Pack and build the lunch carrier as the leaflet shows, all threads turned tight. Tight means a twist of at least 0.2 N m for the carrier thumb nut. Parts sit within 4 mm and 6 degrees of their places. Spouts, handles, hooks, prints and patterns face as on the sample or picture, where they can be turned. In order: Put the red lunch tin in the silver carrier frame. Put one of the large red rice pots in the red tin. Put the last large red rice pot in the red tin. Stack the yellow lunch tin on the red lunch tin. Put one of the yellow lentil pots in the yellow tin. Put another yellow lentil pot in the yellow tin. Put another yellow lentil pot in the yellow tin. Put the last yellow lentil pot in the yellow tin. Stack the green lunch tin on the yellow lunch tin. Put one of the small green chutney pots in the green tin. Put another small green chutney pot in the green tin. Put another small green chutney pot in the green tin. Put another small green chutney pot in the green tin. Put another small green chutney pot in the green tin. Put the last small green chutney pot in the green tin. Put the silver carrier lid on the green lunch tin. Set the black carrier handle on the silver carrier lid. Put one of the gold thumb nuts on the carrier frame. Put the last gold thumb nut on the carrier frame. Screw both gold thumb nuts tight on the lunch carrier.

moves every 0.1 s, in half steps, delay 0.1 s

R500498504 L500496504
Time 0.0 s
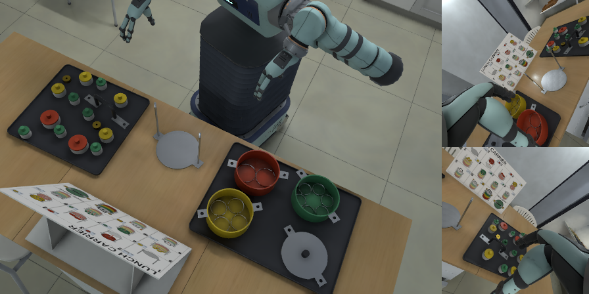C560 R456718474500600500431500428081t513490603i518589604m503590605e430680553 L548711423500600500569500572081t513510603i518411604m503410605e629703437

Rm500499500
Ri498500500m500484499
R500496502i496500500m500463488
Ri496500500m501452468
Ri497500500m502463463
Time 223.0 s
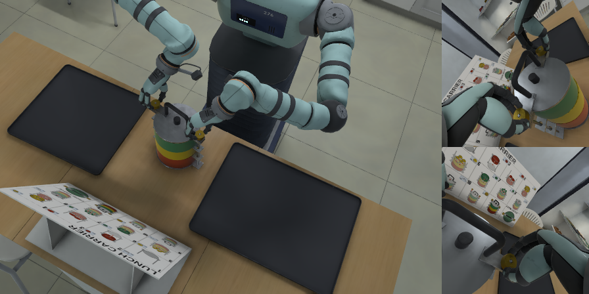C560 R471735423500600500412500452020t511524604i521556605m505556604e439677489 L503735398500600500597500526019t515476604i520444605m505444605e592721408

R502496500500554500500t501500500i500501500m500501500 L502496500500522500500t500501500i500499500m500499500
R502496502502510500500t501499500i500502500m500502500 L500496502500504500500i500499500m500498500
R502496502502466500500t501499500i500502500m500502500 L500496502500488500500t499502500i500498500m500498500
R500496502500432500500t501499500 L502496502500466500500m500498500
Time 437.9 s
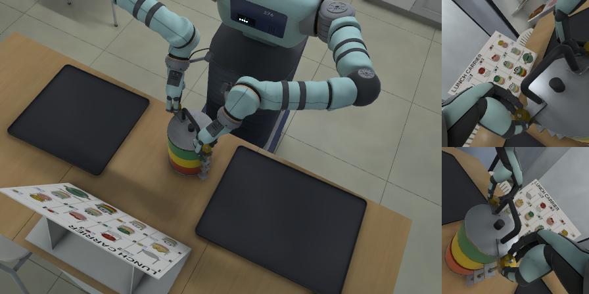C560 R484735421500600500475500403019t514523604i521555605m505554605e435680492 L507735388500600500580500560019t512476604i520445605m504445605e601688409

R462490512498476500500 L490492535500476500500
R467490511500478500500 L488486533500478500500
R469492511500480500500 L489486531500480500500t503479493
R473492509500482500500 L491490529500480500500
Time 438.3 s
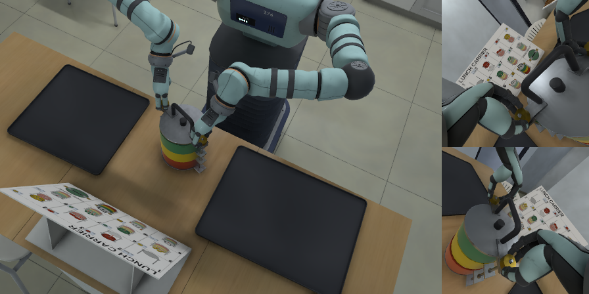C560 R475735423500600500492500400019t514523604i521555605m505554605e429683503 L504735394500600500568500574019t513477604i520445605m506444605e596684410

R479490508500484500500 L493490525500484502500
R483490506500486502500 L496490522500488502500i498511496
R489490505500490502500 L496490518500490500500
R495492506500494500500 L499490512500494500500
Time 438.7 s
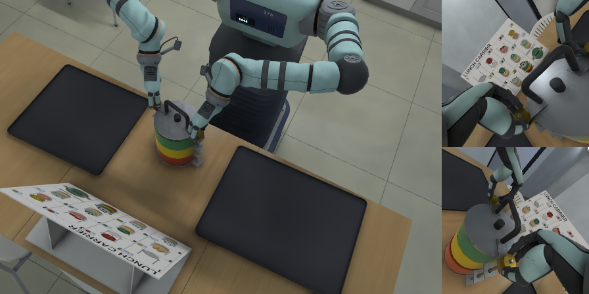C560 R470735424500600500504500400019t513523604i521555605m505554605e426684509 L502735399500600500559500581019t513477604i520445605m506445605e591681412

L501492506
R506494503 L504494504
R506496503 L504496502
R506502503t500518494i498490497m500490496 L504500502t503483495i498509498m499508497
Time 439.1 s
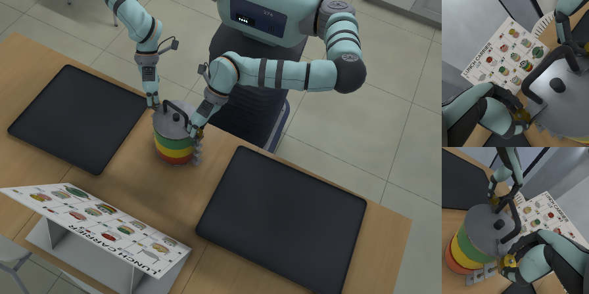C560 R469736425500600500505500400019t513523604i521555605m505554605e426685510 L501735400500600500557500582019t513477604i520445605m506445605e590680412

R504500502t500506499i499497500m500497499 Lt501494499i499503499m500503499
Rt500499500i500501500m500501500 Lt500501500i500499500m500499500
Ri500501500m500501500 Lt500501500i500499500m501499500
Rt501499500i500502500m500502500 Lt500502500i500498500m500498500
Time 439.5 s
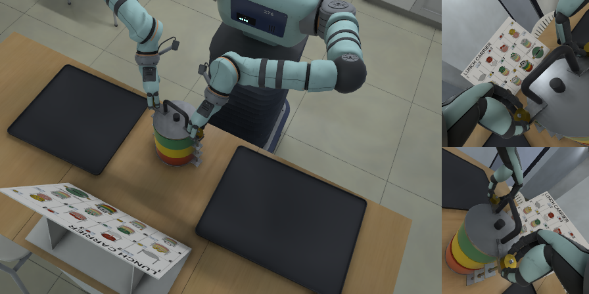C560 R470736425500600500505500400022t513521604i521556605m504555605e426685509 L502735400500600500557500582022t512479605i520444605m506443606e590681412

Rt500498500i500503500m500502500 Lt500502500i500498500m500498500
Rt500496500i500504500m500504500 Lt500504500i500495500m500495500
Rm500504500 Li500497500m500496500
Rt500498500i500501500 Lt500502500m500498500
hold
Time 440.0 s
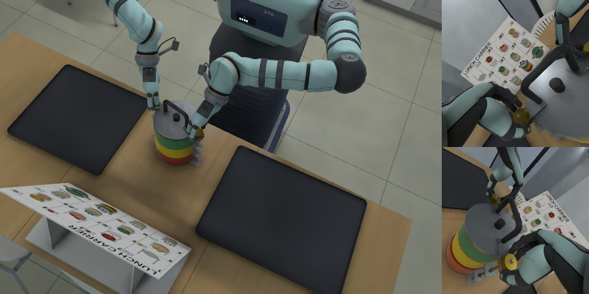C560 R469736425500600500505500400029t513518604i521561605m504559605e426685509 L502736400500600500557500582031t512482605i520440606m506439606e590681412

Rm501501500
hold
Ri499500500
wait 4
R504496500 L504496500
hold
hold
hold
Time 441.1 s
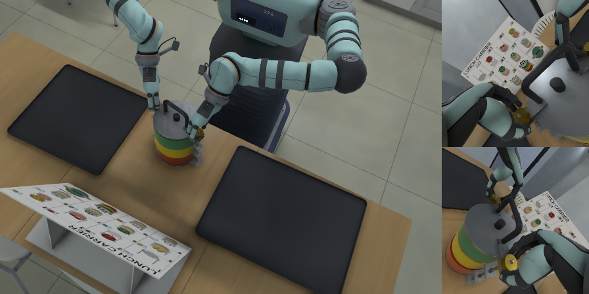C560 R470736425500600500505500400030t513517604i520560605m505561605e426685509 L502736400500600500557500582031t512483605i520440606m506439606e590681412

R504496504500502500500t500501500i500499500m500499500 L502498502500502500500t500498500i500501500m499502500
R504496504500504500500t500503500m500498500 L504498504500508500500
R504496504500506500500t500510498i500495499m500495498 L504498504500514500500
R504496502500508500500t500504500i500497500m500497500 L502496502500516500500t500496500i500503500m500503500
R502496500500508500500t500504500i500496500m500499500 L502496500500514500500t500494500i500506500m500506500
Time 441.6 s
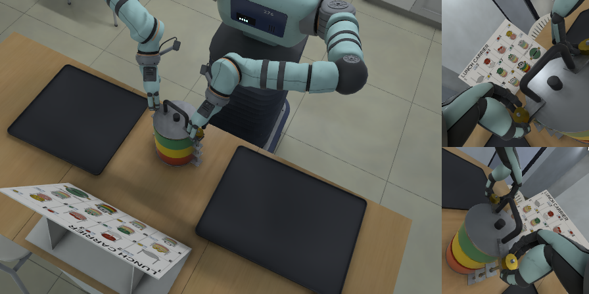C560 R470736425500600500503500400026t513520604i520559605m505559605e426685509 L502736400500600500562500578028t512481605i520441606m505441606e591682411

Rt500502500i500499500m500498500 L502496500500510500500
R502496502500502502500t501516495i499493498m500492497 Lt500497499i499502499m500502499
R502496502500504502500t502522492i499490497m499489496 Lt501485496i498507498m500506497
R504496502500522500500t502520493 Lt503474490i498512496m500511495
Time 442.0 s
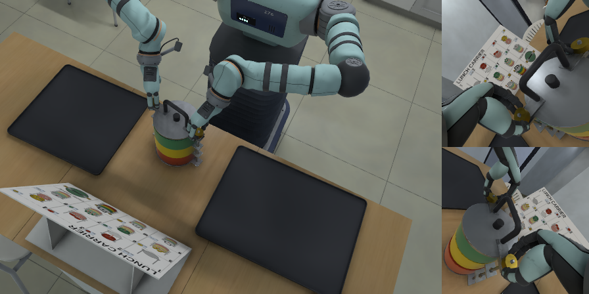C560 R470736425500600500499500400021t513524604i520557605m506558605e426685509 L502736400500600500568500573022t512478605i521444606m505444606e592683411

R504496502500540500500t502520493i499489497m499488496 Lt504469486i498515495m500514493
R506496501500548500500t503520493i498488497 Lm499514493
R506496501500550500500t505522492m500487495 Lt504469486i497517494m499516493
R504496500500550500500t507525490i497488496m500486494 Lm499517493
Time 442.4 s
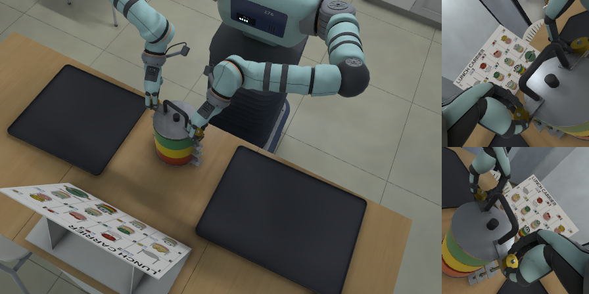C560 R470736425500600500474500404018t509525603i521555605m505557605e428683505 L502736400500600500568500574018t513475604i520444605m505444605e592683411

R502496500500546502500t510528488i497487495m500484493 Lm500516493
R502496500500540502500t511530487i497486495m499483493 Lt503472487i498516494
R502496502500532500500t511523492i498490497m499487495 Lt503474489i498515495m500514494
R502496502500522500500t505508498i499497499m499495498 Lt503475490
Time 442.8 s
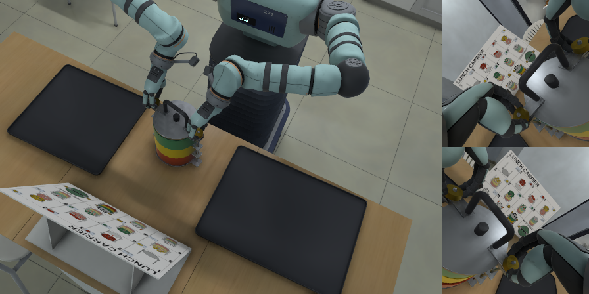C560 R471736425500600500443500418017t504525603i520554605m506557605e432681497 L502736400500600500568500573018t512475604i520444605m504444605e592683411

R502496502500512500500t502499500i500501500m500501500 Lt502481493i499511497m500510496
R500496502t502498500i500502500m500502500 Lt501493498i500504499m500504499
Rt502498500i500502500m500503500 Lt500501500i500499500m500499500
Rt502498500i500502500m500503500 Lt500501500i499498500m500499500
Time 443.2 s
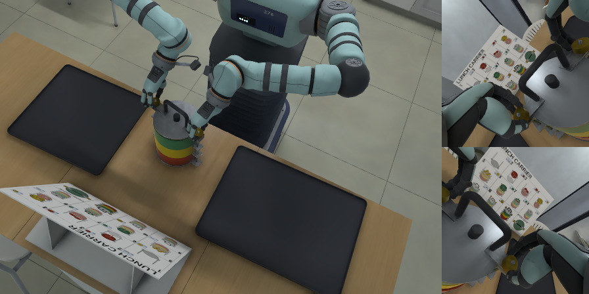C560 R470736425501600500435500424021t504523603i521555605m506558605e433680496 L502736400500600500568500573019t512476604i521444605m504444605e592683411

R502496502i500502500m500501500 Lt500501500i499498500m500498500
Rm500499500 Lt500502500i500498500m500498500
Lt500502500i500497500m500497500
Rt503499501m500499500 Li500498500
Rt505498501 Lt501502500i500500499m500499500
R502498502500498502500t505498501i499501500 Li500501500m501501500
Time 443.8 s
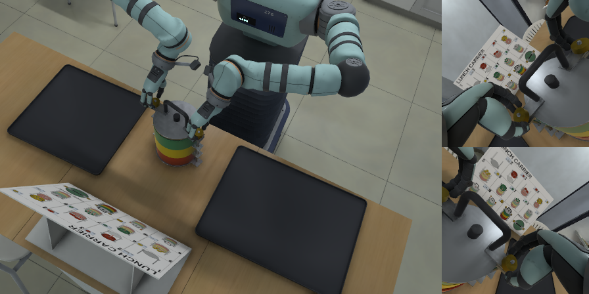C560 R470736425500600500435500424025t506521603i521558605m506559605e433680496 L502736400500600500568500574027t512479604i520440605m504440606e592683411

R500498504500484502500t504499501
R500498504500464500500
R500498504500444500500
R500496504500430500500t501500500
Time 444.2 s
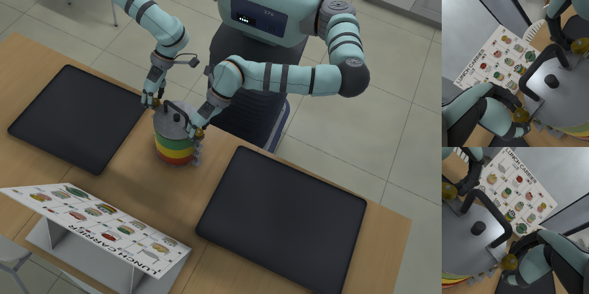C560 R470736425500600500446500416027t511519604i520559605m506559605e431681499 L502736400500600500568500574027t513480604i520441605m505441606e592683411

R500496504500426498500
R500496502500428498500t501504500i500501500m500497500 Lt500497500i500504500m500504500
R502496500498442500500t501505500m500495500 Lt500495500i500505500m500506500
R502496500498460500500 Li500506500m500501500
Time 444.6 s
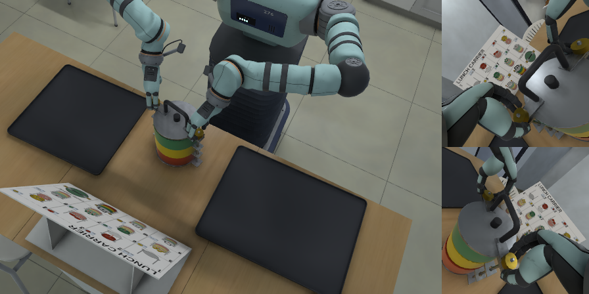C560 R470736425500600501497501400027t512520604i520560605m506559605e426685508 L502736400500600500568500574026t513480604i520441605m505441606e592683411

R502496502500480500500t500501500m500499500 Lt500498500
R504496502500498500500t501510497i500495499m500496498 Lt501488497i499506498m500507497
R504498502500520498500t501519493i499491498m499492496 Lt502477492i498511496m499514495
R506498503500538500500t502523491i499489497m499489495 Lt502477492
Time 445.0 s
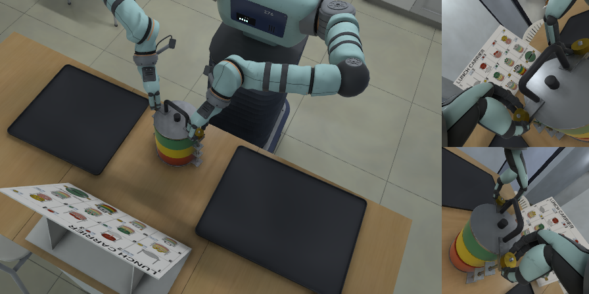C560 R470736425500600500514500401022t513524604i520560605m505556605e425686510 L502736400500600500568500574021t513478605i520445606m505443606e592683411

R506496501500548500500 Lt502477491i498511496
R506496499500550500500t505523491i498488497m500488495
R506496499500552500500t508526488i498487496m500487494 L502496502
R504496498500552500500t510527488i498487497m500486494 Lt503478492m501513495
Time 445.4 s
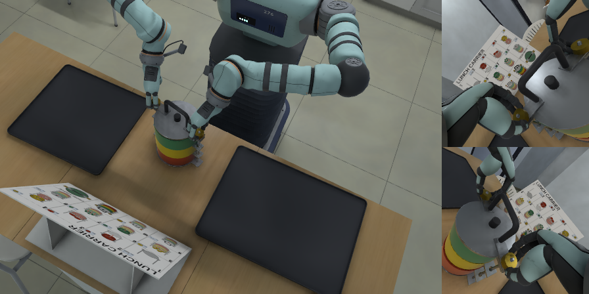C560 R470737425500600500482500402017t507527603i520557604m505555604e427685506 L502736400500600500568500574019t512476604i520446605m504444605e592683411

R504494498500548502500t512527487i498487496
R506494499500542502500 L502496504t504475490i499512496m500514494
R506494499500534500500 Lt504472488i499513495m499516493
R506494499500524500500t511519493i498491497m500493497 Lt505470487i498514495
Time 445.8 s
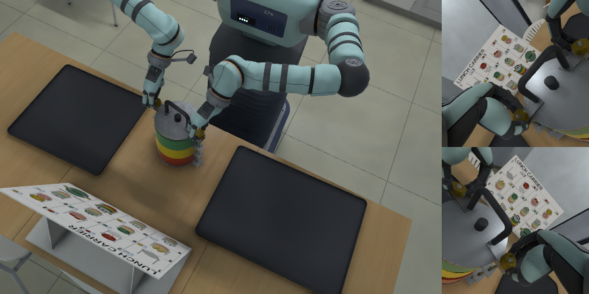C560 R470737425500600500449500414013t505528602i521556604m505552604e431682500 L502736400501600500568500574019t512477604i519447605m505444606e592683411

R506494499500512502500t504505499i499498499m500498499 Lt505472488i498513495
Rt501499500i500501500m500501500 Li498513496
R504494500500502500500t502498500i500502500m500502500 Lt505473489i498512496
Rt502498500i500502500m500502500
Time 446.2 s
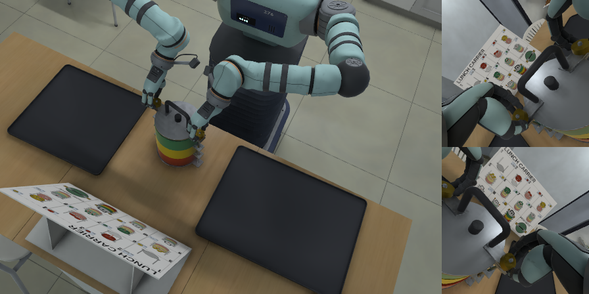C560 R470737425500600500440500420015t503527602i520557604m505553604e432681497 L502736400500600500568500574018t512476604i520447605m504444606e592683411

Rt503498500i500503500m500502500 Lt504475490m501514494
Lt504477491i499511496
Ri500501500 Lt504477492m501513495
R500498504i500498500m500501499 Lt503484495i499507498m500509497
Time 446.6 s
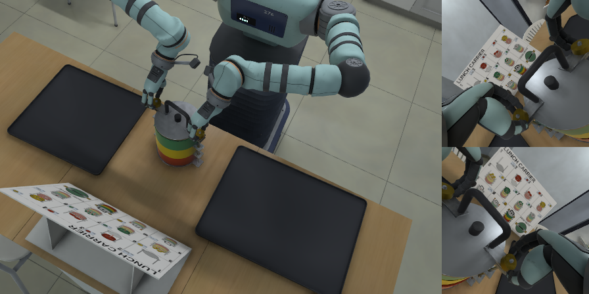C560 R471736425500600500440500420022t505524602i520560604m505556604e432681497 L502736400500600500568500574018t512476604i520447605m505444606e592683411

R498498504i500496500 Lt500495499i499502499m500503499
R498496504 Lt499500500i499499500m499499500
Ri500498500m500499500 Lt499501500i499499500m499499500
Lt500501500i499498500m500498500
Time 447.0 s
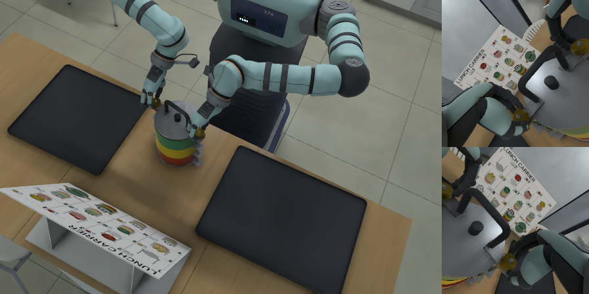C560 R470736425500600500440500420021t506524602i521558605m505557603e432681497 L502736400500600500568500574022t512478604i520445605m505443606e592683411

Ri500498500 Lt500502500i500498500m500498500
Lt500503500i500497500m500497500
hold
Ri500498499 Lm500500499
Rt500501500 Lt501500500
R502498502500496500500i499498499 Lm501501500
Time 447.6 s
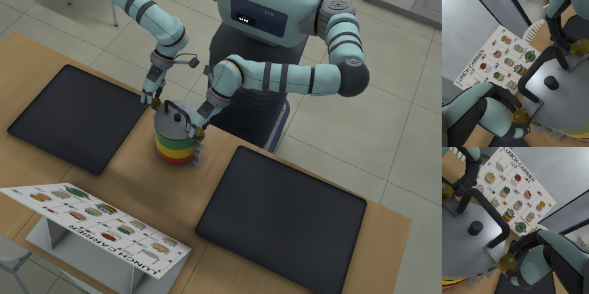C560 R470736425500600500440500420020t506524602i521557605m505556603e432681497 L502736400500600500568500574028t512481604i520442605m504440605e592683411

R504498502500484500500 L504498500500504500500i500499500
R504496502500468500500i499498500 L506498501500508500500
R502496502500450500500 L504496500500510502500
R502496502500442500500t507497502i500502501m500500502e482510536 L502496500500512502500t500497500i500503500m500504500
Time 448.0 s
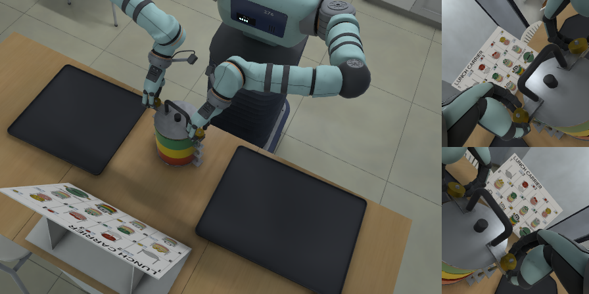C560 R470736425500600500455500411020t505524603i520557604m505556603e431682500 L502736400500600500571500571028t512481604i520441605m505440606e593683410

R502496502498450500500t507504501i499499500m500500501 L502496502500510500500t500495500i500505500m500506500
R502496502498462500500t507516496i499493498m500494498 L502496502500508500500
R502498502500480500500t506528489i498486496m499489495 Lt501500500m500502499
R502496500500500500500t505529487i498484495m499488494 Lt501487497i500505499m500507497
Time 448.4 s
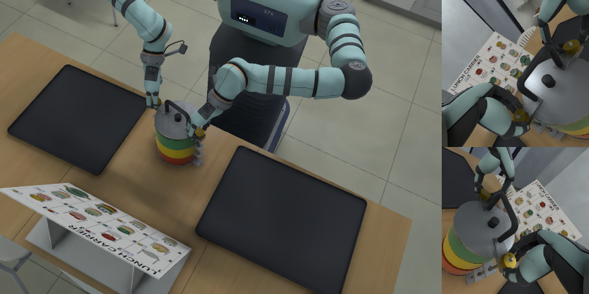C560 R470736425500600500487500401019t511525604i520558605m505555604e427684507 L502736400500600500575500566022t512479605i520445605m505444606e595685410

R504496500500522500500t503521492i499486496m500491497 L504498502t503475491i499510496m500512494
R506496499500538500500t504521492i498485496 Lt504467485i498514494m499516492
R508496499500548500500t505523490i498483495m500493498 Lt504469486i498513495
R508496499500552500500t507527488i497483495m500491497 Lt503472488i498512496m499516493
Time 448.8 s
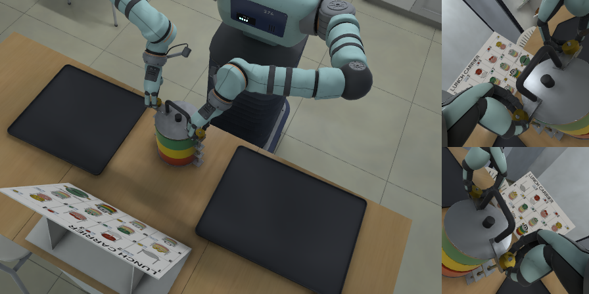C560 R470736425500600500469500405014t508527603i521556605m505552603e428683505 L502736400500600500575500566018t512476604i520447604m505444605e595685410

R506496499500552500500m500491496 L502496500t504471488i498513496m500517493
R506496499500552500500t511528488i497482494m500489496 Lt505470486i498513495m500518492
R506496499500548500500 Lt505471487i498512496
R506496499500542500500t515526488i497482493m499489495 Lt505473488i499509496m501517493
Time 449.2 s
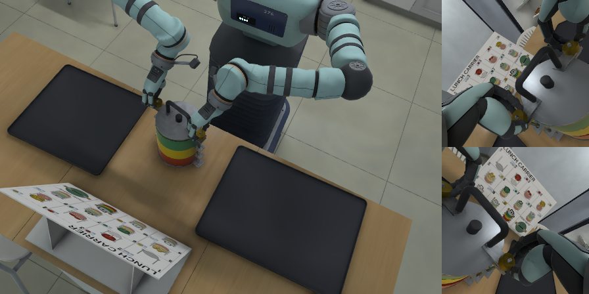C560 R470737425500600500436500423006t503533601i521554605m505548602e433680497 L502736400500600500575500566017t511476604i519450604m503444605e595685410

R506496499500534502500t512525488i496483494m499491496 Lt506475490i499507498m502516494
R506494499500524502500t512522489 Lt506476491i499505498m502515494
R506494499500514500500t509507497i497493498m500498499 Lt506477492
Rt506490504i500504501m501507502 Lt506479493i499504499m500513495
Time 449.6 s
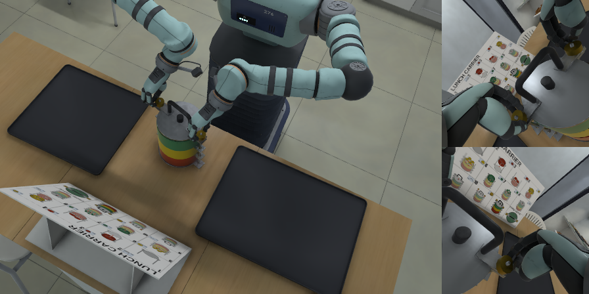C560 R471737425500600500421500439000t505542598i520548603m504546603e437678491 L503736399500600500575500566017t510476604i520450604m505443606e595685410

Rt507479506i501511502m501512502 Lt506480493
Rt507476506i501512502 Lt507481494i499503499
Rt510474506
Rt510477504i500503500 Lt505482494
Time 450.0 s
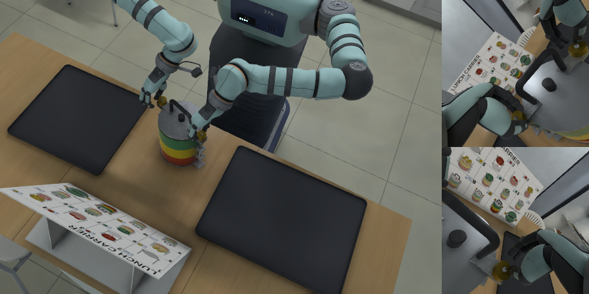C560 R470736425500600500420501440016t504529602i520558605m505557605e437678491 L502736400500600500575500566014t513474604i519451604m505443606e595685410

Rt513482502 Lt500488496i500503499m500514495
Rt511487500 Lt498496499m500506499
Rt511492500 Lt497513505i501495502m500493504
Rt510495500 Li501495502m500490504
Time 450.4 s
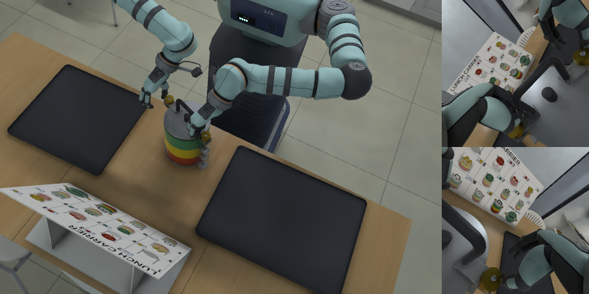C560 R471736425501600501420501439034t512512604i520559605m505559605e437678491 L502736400500600500575500566000t515461600i519452603m505455602e595685410

R504498502t509499501 Lm500492503
Rt508501501 Lt499507501i500496500m500496500
R502498502t506503501 Lt500509500i500493500m500494499
Rt504505500 Lt500507500
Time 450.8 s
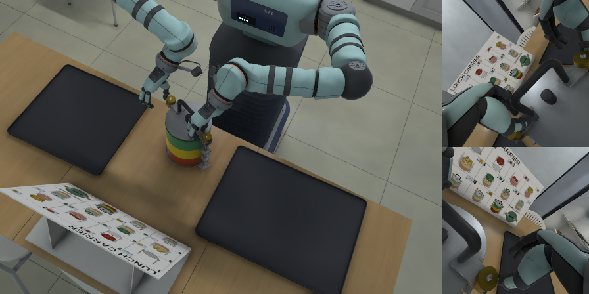C560 R471736425501600501421501439035t516511605i520559605m505559605e437678491 L502736400500600500575500566015t513474604i520447605m505446606e595685410

Rt502506500
Rt501507499
Rt499506499
Rt497504500
